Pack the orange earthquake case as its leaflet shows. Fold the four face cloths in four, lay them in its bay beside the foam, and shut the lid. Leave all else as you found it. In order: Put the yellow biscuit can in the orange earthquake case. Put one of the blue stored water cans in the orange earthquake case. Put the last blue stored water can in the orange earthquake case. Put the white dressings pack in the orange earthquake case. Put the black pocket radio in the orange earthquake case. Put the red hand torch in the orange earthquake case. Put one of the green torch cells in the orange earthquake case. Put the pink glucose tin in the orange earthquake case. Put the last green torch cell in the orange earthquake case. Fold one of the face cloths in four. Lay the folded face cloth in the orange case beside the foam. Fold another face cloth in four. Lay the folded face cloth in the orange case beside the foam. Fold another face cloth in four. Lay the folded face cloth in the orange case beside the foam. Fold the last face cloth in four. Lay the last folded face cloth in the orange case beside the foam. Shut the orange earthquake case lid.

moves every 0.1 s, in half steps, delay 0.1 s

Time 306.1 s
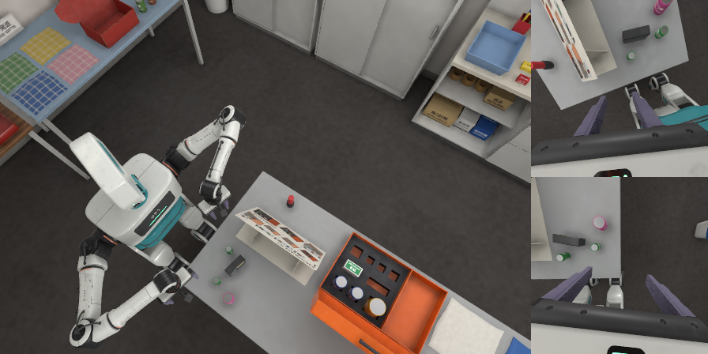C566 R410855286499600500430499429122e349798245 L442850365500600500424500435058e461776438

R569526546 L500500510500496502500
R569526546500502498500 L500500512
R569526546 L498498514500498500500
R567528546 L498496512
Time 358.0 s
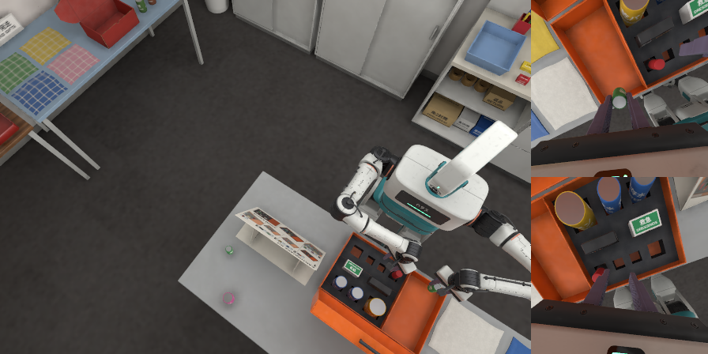C566 R627879313500600499459501591044e566800351 L670872286501600499443501582032e744794273

R433486547502494500500 L441504534
R433492547502490500500 L441504534e425472487
R433494549502488500500 L443506535e424474491
R433494549500490500500 L443506535e424480495
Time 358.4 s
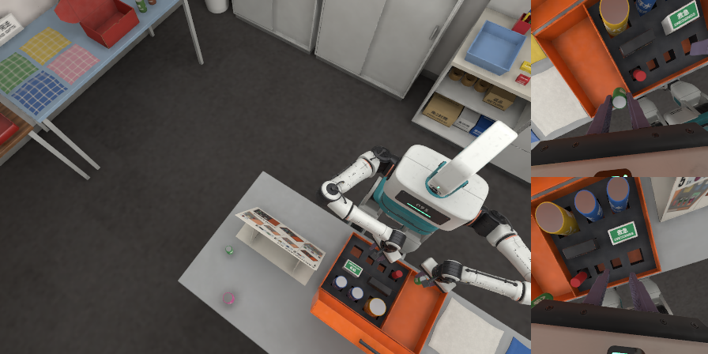C566 R613877323500600500454501589044e553798365 L657873294501600499443501582032e727787269

R433494549500490500500 L441506534e425486497
R433494549502488500500 L441506534e423490501
R433494549502488502500 L443504537e426490503
R433496549502488502500 L443506535e428494508
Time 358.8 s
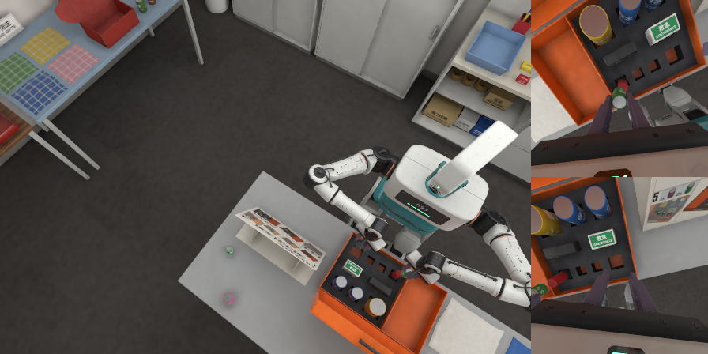C566 R598875334501600499446501584044e543800383 L644875302501600499443501582032e709784268

R433496549502488500500 L444508533e431498510
R433494547502490500500 L450518530e437504509
R433494549502490502500 L457528525e444510507
R433494549502488502500 L472544520e453518504
